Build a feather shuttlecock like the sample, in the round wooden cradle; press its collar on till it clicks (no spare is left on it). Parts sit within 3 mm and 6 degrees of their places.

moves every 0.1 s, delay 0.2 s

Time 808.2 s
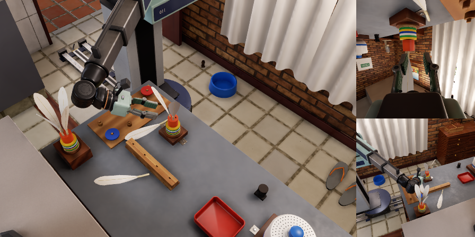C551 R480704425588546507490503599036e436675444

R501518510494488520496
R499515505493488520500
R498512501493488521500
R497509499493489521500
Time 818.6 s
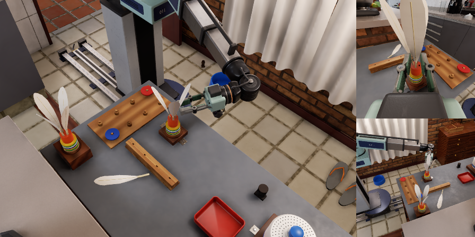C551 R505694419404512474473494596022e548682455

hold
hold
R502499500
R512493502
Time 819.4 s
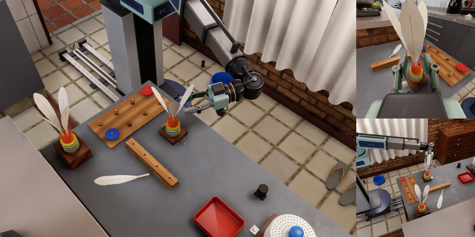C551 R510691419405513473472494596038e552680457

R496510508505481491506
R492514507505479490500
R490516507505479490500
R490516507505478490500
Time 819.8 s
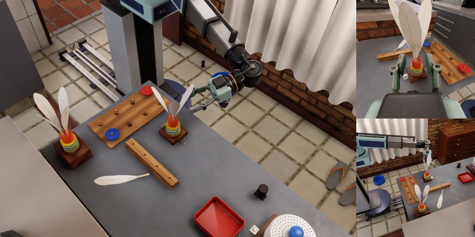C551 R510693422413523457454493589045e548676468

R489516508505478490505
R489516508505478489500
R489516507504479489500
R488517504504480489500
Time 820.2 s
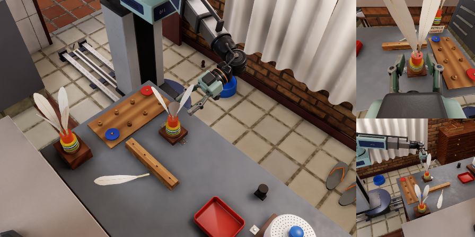C551 R506699424431536438432495573050e536675480

R486519499504481491500
R483519490503486493500
R481519482502492496503
R484515480
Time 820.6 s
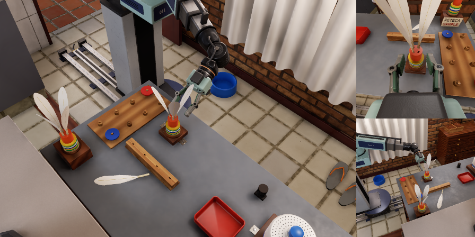C551 R501705423447545428419499559050e523675487

R488511484
R493506491500500500500
hold
hold
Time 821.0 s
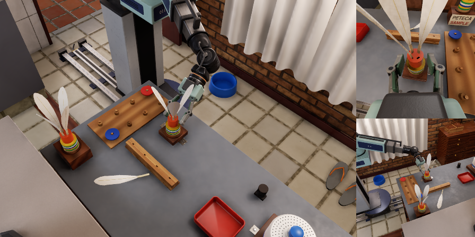C551 R498708419449546427418500558053e519677483

hold
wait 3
R500500500500500500481
hold
hold
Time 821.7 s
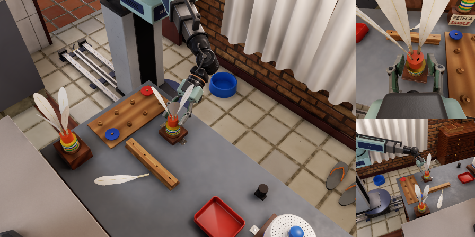C551 R498708418449545427418500558045e519678483

hold
R500500500500504500500
R500500499500511500500
R501500499500517500500
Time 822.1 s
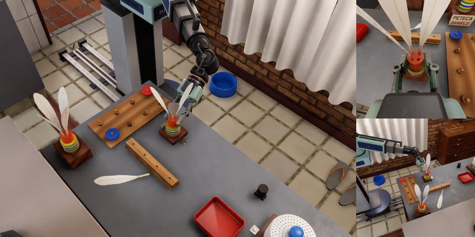C551 R498708418448545428419500558035e519678483

R501500499500521500500
R501500499500522500500
R501500499500523500500
R501500499500523500500
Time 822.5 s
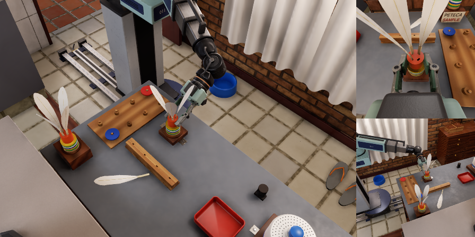C551 R498708418433546441434500575035e526678475

R501500499500523500500
R501500499500523500500
R501500499500524500500
R501500499500524500500
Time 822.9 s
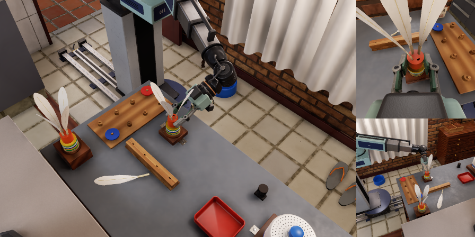C551 R498708418422546457452500588035e533678465

R501500499500524500500
R501500499500523500500
R501500498500523500500
R500500499500519501500
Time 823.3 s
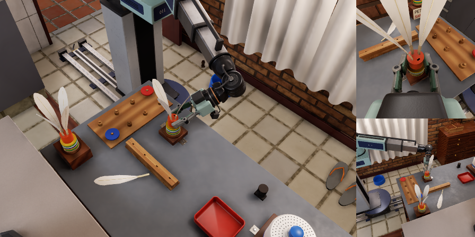C551 R498708418414546478476500597035e538678453

R500500499
R500500500500506500500
hold
R500500500500501500500
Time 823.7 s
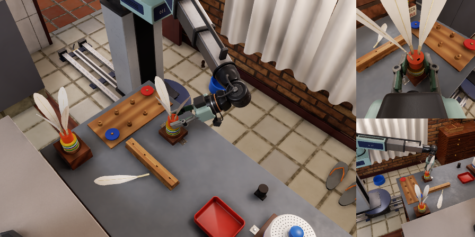C551 R498708417411545493492500600035e540679444

hold
hold
R500500500500500500517
hold
hold
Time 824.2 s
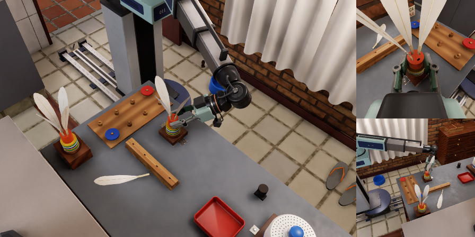C551 R498708417411545494493500600035e540679444

hold
hold
hold
R509496500
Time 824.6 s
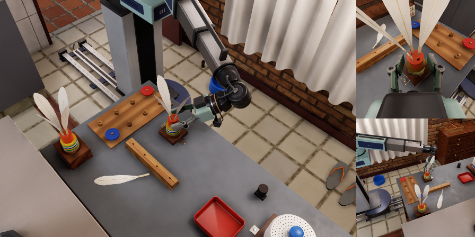C551 R498708417411545494493500600052e540679444

R525487501
R534482491501500495497
R530482473501501488500
R516487456501502481500
R502492448501502477500
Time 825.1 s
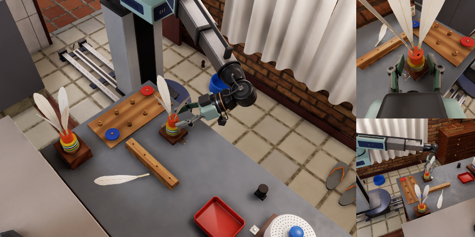C551 R507704415413549494493500600050e546673441

R489494448500502475500
R479495452500502474500
R469495457500502474496
R461494461500502474500
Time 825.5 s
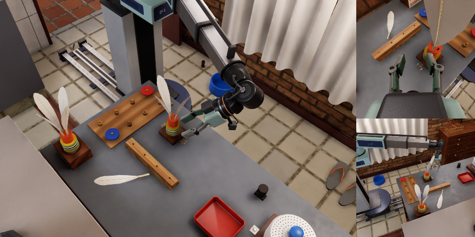C551 R506702401426567496495500600049e538661424

R457495464500502474500
R455496466500501474500
R457500466501500474496
R461504466501498474500
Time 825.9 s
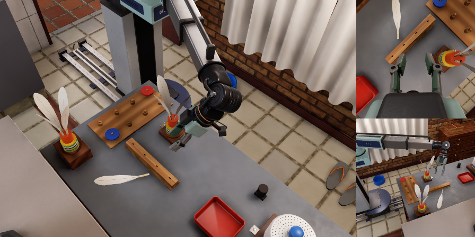C551 R493700387451587499498500600045e516651412

R464508468502497474500
R466512470502496474500
R465516475502496474497
R463519480502497474500
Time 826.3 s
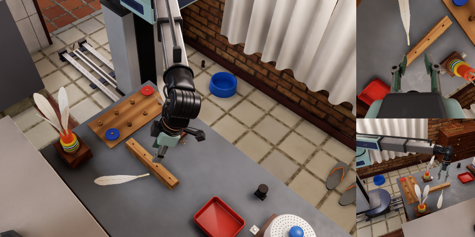C551 R483702378474596500496499600041e493648401

R458522486502497474500
R453524493501498473500
R454526498500498476500
R460527502500499480500
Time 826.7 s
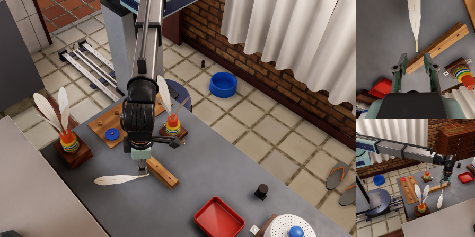C551 R471708372502600502492498600038e467653395

R471523503500499487500
R483514503
hold
hold
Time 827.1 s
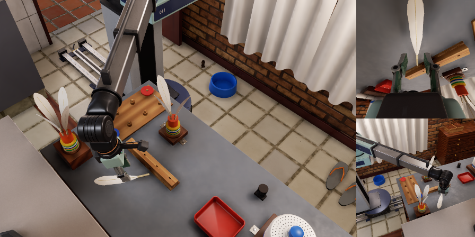C551 R459716372522597503490499600038e449660395

hold
R500501500500500500500
R500500500
hold
hold
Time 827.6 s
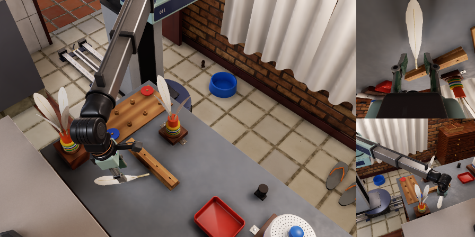C551 R457717372524597503490499599038e448661395

R501511500
R502521500499500499500
R502524500
R501518500
R500511501
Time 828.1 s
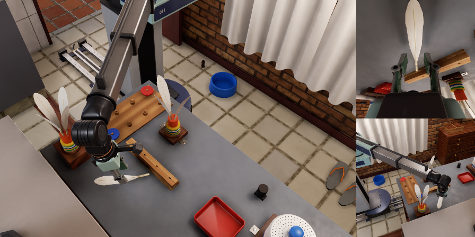C551 R458722372524597502490500599038e448665395

R500508500500500500488
R500506500
R499503500
hold
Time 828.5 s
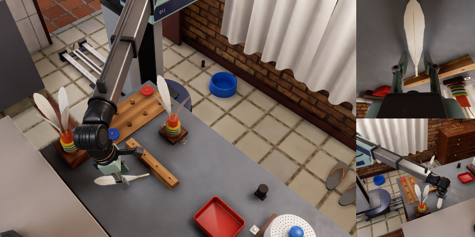C551 R458725372525597502490500599027e448668395

hold
R498501500
hold
hold
hold
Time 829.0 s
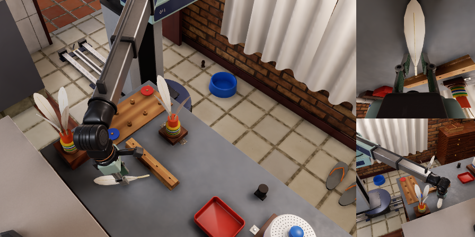C551 R458725372525597502490500599027e448668395

hold
R500500500
R500495500
R500488500
R500476500
R500469500
R500474500
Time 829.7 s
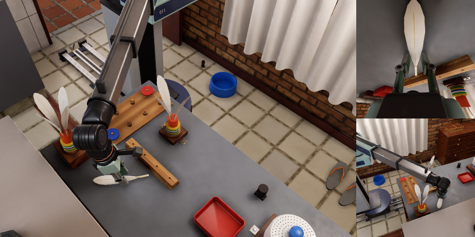C551 R457722372524597502490500599027e448665395

R500483500
hold
hold
hold
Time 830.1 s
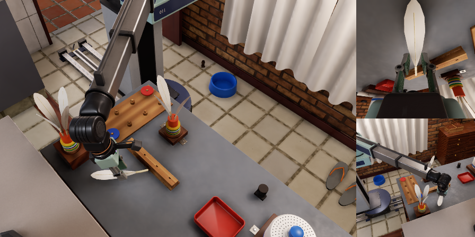C551 R457715372524597502490500599027e448659396

hold
R506479506497499506500
R511458513495497512500
R517440519493496517500
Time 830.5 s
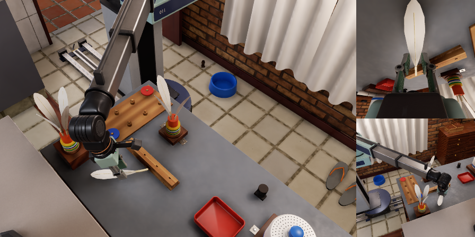C551 R458714372524597502490501599027e448658396

R519433522492495519500
R520434523491494521500
R522435524490494522500
R523439526490493522500
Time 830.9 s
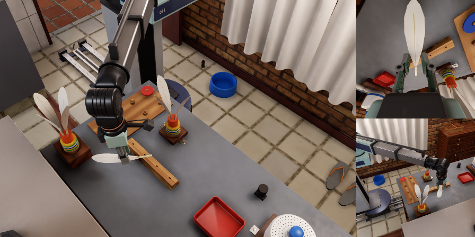C551 R464692380502600493483507598027e463640407

R523443526490494523500
R522448525490494523500
R523452525490494523500
R523458526490493523500
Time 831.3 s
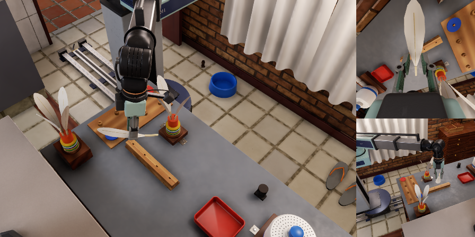C551 R470676387481597482475513596027e481625421

R523462526489493523500
R523467526489493523500
R523471525489494523500
R523477525490494523500
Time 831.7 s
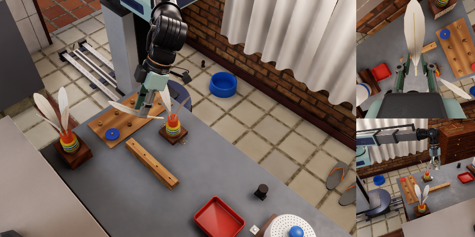C551 R477663395460586469464516592027e497620436

R523483525490494523500
R524488526490494523500
R524493526490494523500
R524498526490494524500
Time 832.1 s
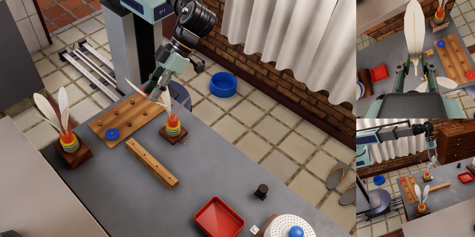C551 R484657403443570457454516588027e512622451

R524502525489493524500
R524508526489493523500
R524512526489493523500
R524517526490494523500
